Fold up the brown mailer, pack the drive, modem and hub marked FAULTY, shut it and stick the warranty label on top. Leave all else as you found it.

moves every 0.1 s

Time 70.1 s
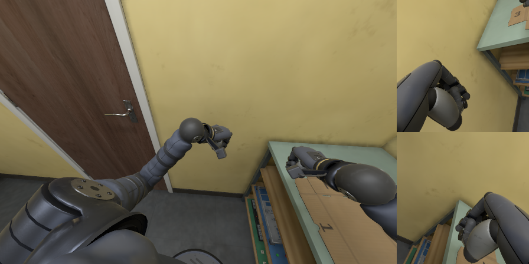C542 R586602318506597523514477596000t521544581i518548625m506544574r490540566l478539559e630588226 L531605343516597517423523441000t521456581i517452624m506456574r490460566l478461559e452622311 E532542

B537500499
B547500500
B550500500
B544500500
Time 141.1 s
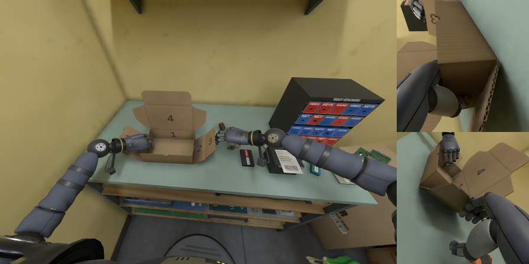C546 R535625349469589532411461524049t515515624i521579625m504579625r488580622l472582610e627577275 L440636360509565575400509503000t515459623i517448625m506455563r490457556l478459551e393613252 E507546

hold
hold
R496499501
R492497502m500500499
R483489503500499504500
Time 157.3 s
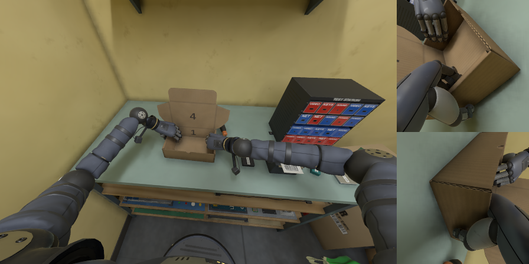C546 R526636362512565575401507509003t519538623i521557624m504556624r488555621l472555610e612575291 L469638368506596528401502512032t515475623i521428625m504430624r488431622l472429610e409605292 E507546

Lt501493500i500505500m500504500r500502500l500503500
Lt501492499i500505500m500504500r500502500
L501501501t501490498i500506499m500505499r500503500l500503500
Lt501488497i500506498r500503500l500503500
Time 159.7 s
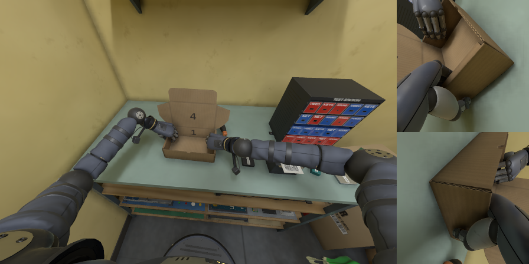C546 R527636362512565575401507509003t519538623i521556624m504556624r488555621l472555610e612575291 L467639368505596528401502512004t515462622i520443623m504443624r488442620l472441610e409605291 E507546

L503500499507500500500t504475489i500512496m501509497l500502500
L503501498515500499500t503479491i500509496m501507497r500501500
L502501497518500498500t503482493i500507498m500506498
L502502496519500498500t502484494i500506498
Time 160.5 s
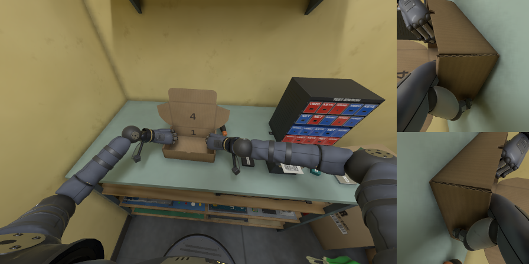C546 R527636362511565575401507509002t519538623i521556624m503556624r488555621l472555610e612575291 L467638368508575566401500512005t517464623i521443624m504443625r488442621l472442610e400611275 E507546

L500504497517501498500
L500507496517501498500t498486495i499502499m500503498
L500510496516502498500i499503499m500502499
L499513496514502498500t498485494
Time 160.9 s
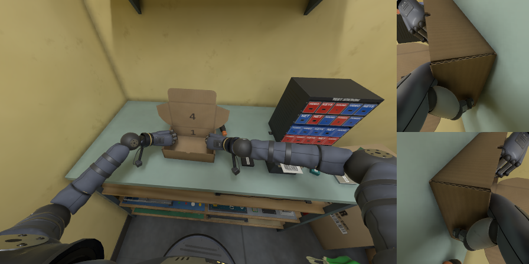C546 R526636362511565575401507509002t519538623i521557624m503556624r488555621l472555610e611575292 L467636369508562578400500510006t519465624i520444624m504444624r488443620l472442610e399613269 E507546

L499515496512503498500
L499517496511504499500t498486495
L500518496509503498500
L500519495t497485495i500505499m501504499l500501500
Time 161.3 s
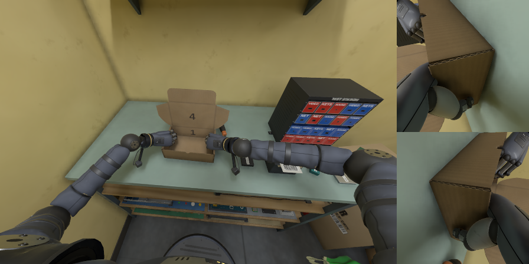C546 R526636362511565575401506509002t519538623i521557624m503556624r488555621l472555610e611575292 L466635369505557582401495510005t520463623i520443624m504443625r488443620l472442610e398614268 E507546

Ll500502500
hold
Rt505528487i499484493m502490495r500498500 L500518495505503494500t498489496i500504498m500503498
Rt502510496i500494498m501496498r500499500 L501515495500503496500t499497499i500501499m500501499l500499500
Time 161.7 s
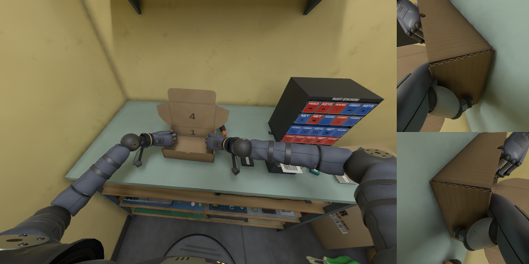C546 R526636362511565575401507509003t519538624i520557624m504556624r488556621l472555610e611575292 L466635369505559581401495510005t520463624i521443624m504443625r488443620l472444610e399614268 E507546

Rt500499500i500501500m500501500r500501500l500501500 L501510496495502498500t500501500i500499500m500499500r500499500l500498500
Rt500498500i501502500m499502500r500502500l500503500 L502505497497503500500t501502500i500498500m500498500r500497500l500496500
Rt500498500i500504500m499503500r500504500l500504500 L501500499500503503500t502503499i500496500m500496500r500496500l500496500
R502501501t500497499i500504500m499504500r500505500l500505500 L502498500t501503499i500495500m500495500r500495500l500495500
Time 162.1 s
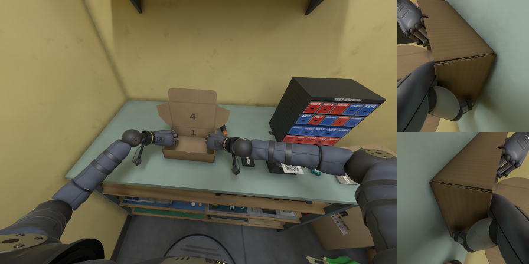C546 R526636362511566575401507509008t519535624i520559624m503558624r488558621l472558610e612575291 L467636367504567574401493511011t519466624i521440624m504441625r488440620l472441610e399612271 E507546

R502496501t498487500i500513501m500512501r500513500l500514500 L502494501t498511500i500489501m500488500r500490501l500490500
R502480500500501500500t497488501i500511501m501511501l501511500e502483503 L501478500501501499500t497510501r500490501
R501464498498501501500i501506501m501508501r500508500l501509500 L499463498499501499500t497507501l501491500
R500462492494501504500t498497500i501501500l500505499 L498461494494501497500t497503500i500498500l501494499
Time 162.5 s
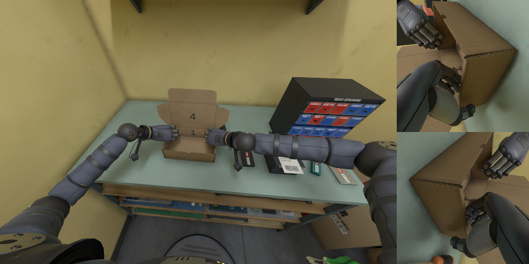C546 R527628361511567574401506510032t517523624i521571625m503570625r488570621l473570610e614568291 L467628367505567574401494512032t517476624i521430625m504429625r488429621l472430610e398609273 E507546

R500468486489501507500r500502500 L496467489488500495500t498501500i500499500
R501471484487502509500i500501500 L495470488485500494500l500498500
R504473485486502509500l500501500 L492473489485500495500
R517479488487500506500 L479479495486500498500
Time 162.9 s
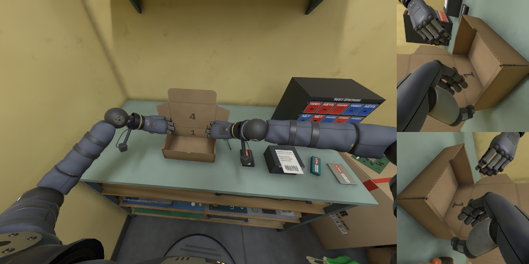C546 R527616354504579561401496512033t516523624i521571625m504571625r487572621l472574609e618555290 L465615361511579560401504513034t515477624i521429625m504429625r488429621l473426609e395603278 E507546

R532485492488499503500 L465485502487500500500
R542488495488500502500e519476477 L458488505488500501500
R544489495488500501500e522494474 L457489505488500502500
R531493495491500501500 L470492503492501501500
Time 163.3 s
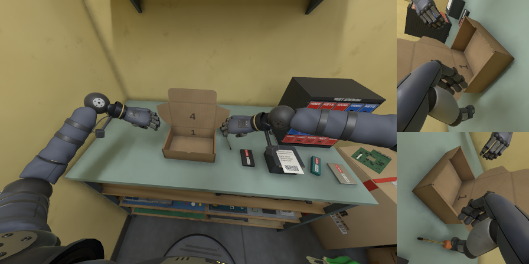C546 R545609351501589545401495512033t516522624i521571625m504571625r487572621l473574609e626544280 L447609362510590543401505512034t515477624i521429625m504429625r488429621l473426609e390595280 E507546

R513497498495500501500 L488496502
L498500501499500501500
hold
L500501500
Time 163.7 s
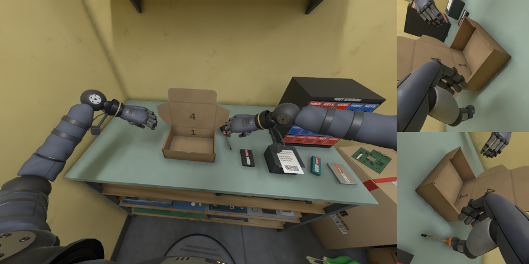C546 R546609350501591542401495512033t516522624i521571625m504571625r487572621l473574609e628545278 L445609362510590541401505512034t515477624i521429625m504429625r488429621l473426609e390593281 E507546

hold
hold
R500500499
R501499498
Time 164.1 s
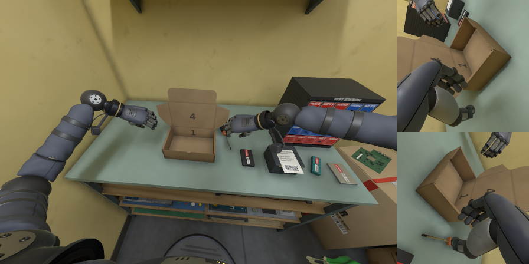C546 R546609350501591542401495512033t516522624i521571625m504571625r487572621l473574609e627545278 L446609362510590542401505512034t515477624i521429625m504429625r488429621l473426609e390593281 E507546

hold
hold
hold
R501500500500507501500t499494500i500506500m500507500r500506500l500506500
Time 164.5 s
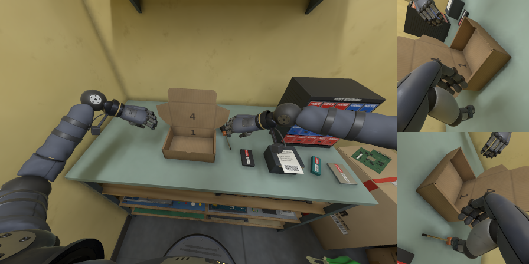C546 R547609350501591542401495514034t516522624i521572625m504571626r487572621l473574609e628545278 L446609362510590542401505512034t515477624i521429625m504429625r488429621l473426609e390593281 E507546

R503500499500515503500t499485500i500515500m500515500r500514500l500514500
R506500498500518503500t500478500i500521500m501520500r500521500l500517499
R508500497500518503500t500477501i500524500m501524500r500522500l500518496
R510499497500519504500t500483500r500515500
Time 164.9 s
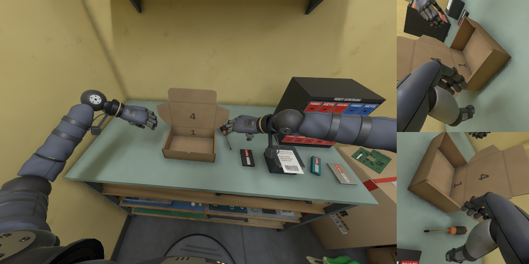C546 R550609349508591541408490539087t515496625i521599626m504597626r487597622l472596607e629543276 L446609362510590542401505512034t515477624i521429625m504429625r488429621l473426609e390593281 E507546

R511499497500519504500m500509499r500509500l500508496
R512499498501519503500
R513499498501519503500
R515499497500518504500
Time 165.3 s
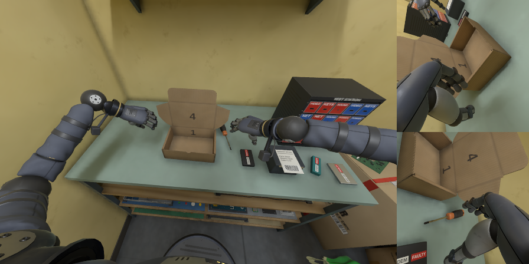C546 R554608348514591539421486560095t515492624i521602625m504602625r487603622l473600605e632549272 L446609362510590542401505512034t515477624i521429625m504429625r488429621l473426609e390593281 E507546

R516499496500518504500
R517499496500519503500e506505492
R518499496500519503500e503504494
R518499496500518503500e503503494
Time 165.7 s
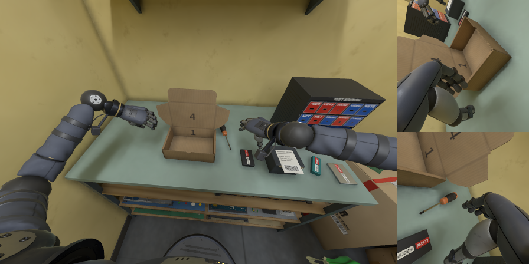C546 R563608346519592534444482581095t515492624i521602625m504602625r487603622l473600605e635551269 L446608362510590542401505512034t515477624i521429625m504429625r488429621l473426609e390593281 E507546

R519499496500518503500
R520498496500518503500
R522500495500518503500
R522500495500518503500
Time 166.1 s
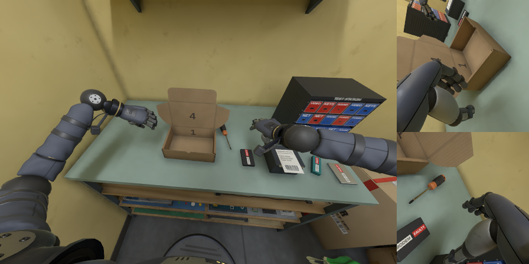C546 R572607344523593528469480593095t515492624i521602625m504602625r487603622l473600605e636553265 L446608362510590542401505512034t515477624i521429625m504429625r488429621l473426609e390593281 E507546

R523499495500518503500
R524499495500518503500
R525500494500519503500
R525500494500519503500e503498493
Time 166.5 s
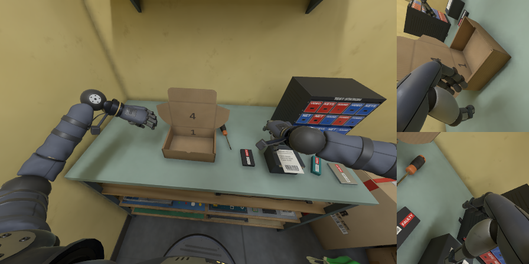C546 R581607342525594522493479597095t515492624i521602625m504602625r487603622l473600605e638554262 L446608362510590542401505512034t515477624i521429625m504429625r488429621l473426609e390593281 E507546

R526500494500518503500
R527500494500518503500
R528501494500518503500
R528500494500518503500
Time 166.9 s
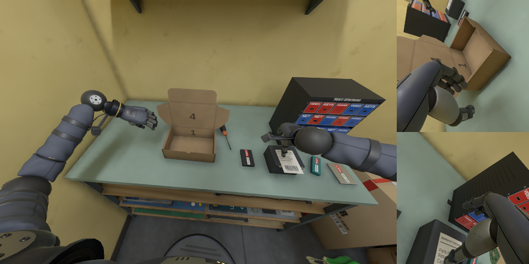C546 R594608339525596515524479595095t515492624i521602625m504602625r487603622l473600605e639555258 L446609362510590542401505512034t515477624i521429625m504429625r488429621l473426609e390593281 E507546

R529500494500518503500
R530501494500518503500
R530502493500518503500
R531502493500519503500e504497492
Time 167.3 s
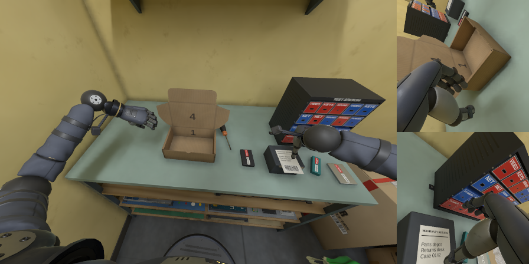C546 R606608336524597509547480586095t515492624i521602625m504602625r487603622l473600605e641555254 L446609362510590542401505512034t515477624i521429625m504429625r488429621l473426609e390593281 E507546

R532501493500519503500
R532501493500518503500
R533502493500518503500
R534503493500518503500
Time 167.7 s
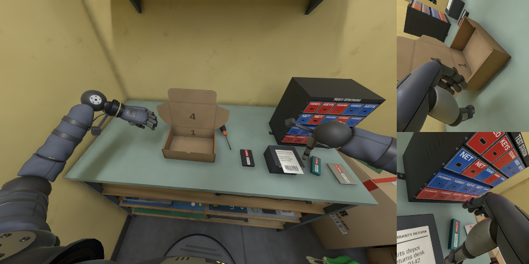C546 R621609333520598502572484568095t515492624i521602625m504602625r487603622l473600605e642555250 L446609362510590542401505512034t515477624i521429625m504429625r488429621l473426609e390593281 E507546

R535504492500518503500
R535504492500518503500
R535504492500518503500
R535504492500518504500
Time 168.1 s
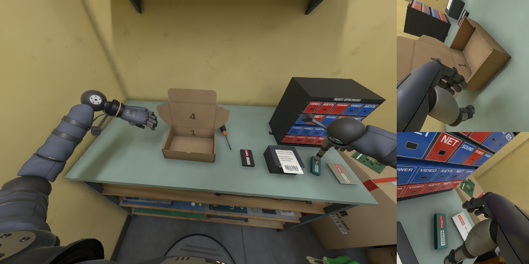C546 R636611329515599497588488546095t515492624i521602625m504602625r487603622l473600605e643556247 L446609362510590542401505512034t515477624i521429625m504429625r488429621l473426609e390593281 E507546

R536505492500519503500
R538505491500519503500e501499497
R538505491500518503500e501497498
R538505491500518503500
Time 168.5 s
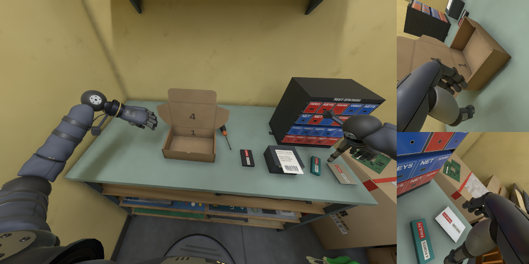C546 R652613325508599494598493520095t515492624i521602625m504602625r487603622l473600605e643555245 L446609362510590542401505512034t515477624i521429625m504429625r488429621l473426609e390593281 E507546

R538506491500518503500
R539506491500518503500
R537506492500517503500
R523504495500510501500
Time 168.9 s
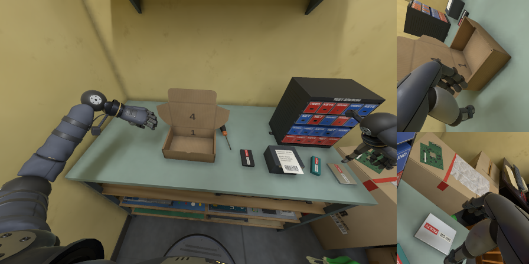C546 R668616322502600493600498494095t515492624i521602625m504602625r487603622l473600605e643556246 L445609362510590542401505512034t515477624i521429625m504429625r488429621l473426609e390593281 E507546

R508501498500504500500
hold
hold
hold
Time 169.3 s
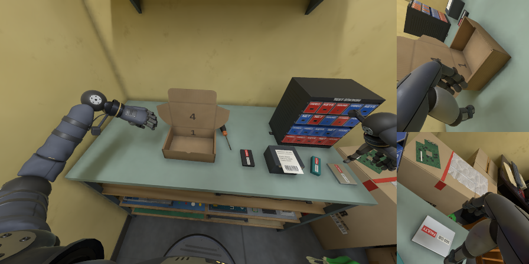C546 R669616321502600493600498493095t515492624i521602625m504602625r487603622l473600605e643556246 L446609362510590542401505512034t515477624i521429625m504429625r488429621l473426609e390593281 E507546

hold
R499520501t500502501i500501500m500499501r500499500l499501499
R497539502t500507502i500498501m500497501
R497548502t500502500i500501500m500499500
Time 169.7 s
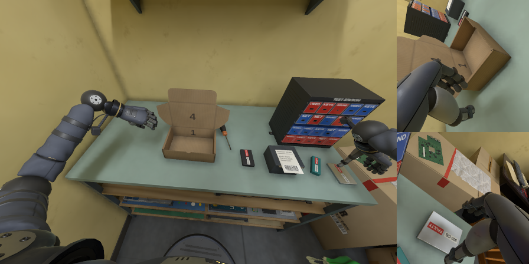C546 R668627322502600492600498493090t515496625i521601626m504600626r487602622l472598606e643558248 L446609362510590542401505512034t515477624i521429625m504429625r488429621l473426609e390593281 E507546

R499545501t500505501i500499500m500499500e497509509
R500533500t500508501i500496501m500498500e497506509
R500518500t500496499i500500499m500501500
R499510499
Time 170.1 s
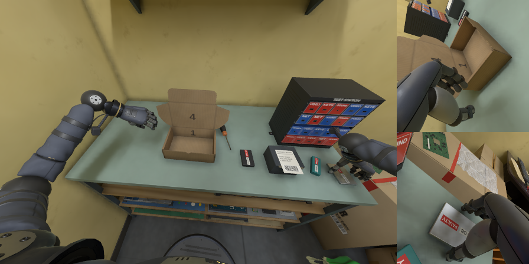C546 R668640322502600492600498493086t515497625i521596627m504600626r487602622l472598606e641562252 L445609362510590542401505512034t515477624i521429625m504429625r488429621l473426609e390593281 E507546

R500507499
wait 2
Ri500505498
Ri500506498
Rt500504500i500505498m500497500r500496500l500495502
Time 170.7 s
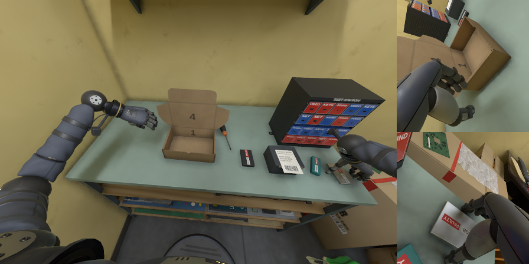C546 R668641322502600493600498493091t515493624i521597627m504601626r487602622l472598606e641562252 L446609362510590542401505512034t515477624i521429625m504429625r488429621l473426609e390593281 E507546

Rt500512500i500495498m500489499r500488500l500488503
Rt500512500i500495499m500489500r500488500l500491503
Rt501512500i500493499m500488500r500488500l500495501
Rt501506500i500491499m500495500r500495500
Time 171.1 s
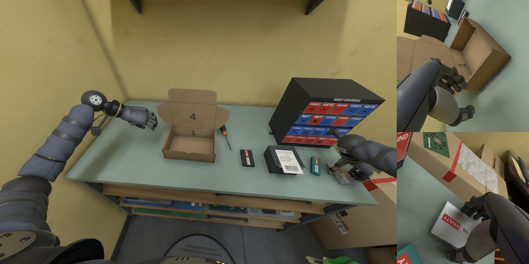C546 R668640322502600493600498493072t514503624i521592626m504589625r487589622l473587610e641562252 L446609362510590542401505512034t515477624i521429625m504429625r488429621l473426609e390593281 E507546

Rt501506500i500491500m500501500r500495500
Rt500501500i500496500
Rt501506501i501500500m500498500r500496500l500498500
Rt501513501i500496500m500495500
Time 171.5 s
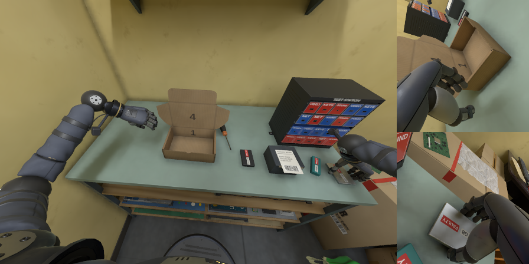C546 R668640322502600493600498493069t514503624i521586626m504589625r487584622l473585610e641562252 L446609362510590542401505512034t515477624i521429625m504429625r488429621l473426609e390593281 E507546

Rt501520500i500493500m500493500
Rt501520499i499491500m500495499r500498500
hold
Rm500495499r500497500
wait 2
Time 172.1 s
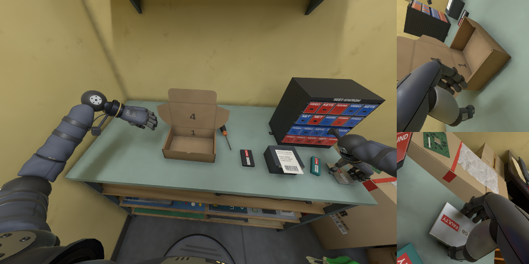C546 R668640322502600493600498493065t515506625i521586626m504587625r487582622l473584610e641562252 L446609362510590542401505512034t515477624i521429625m504429625r488429621l473426609e390593281 E507546

R501496500
R500488500
R496471501
R489457503
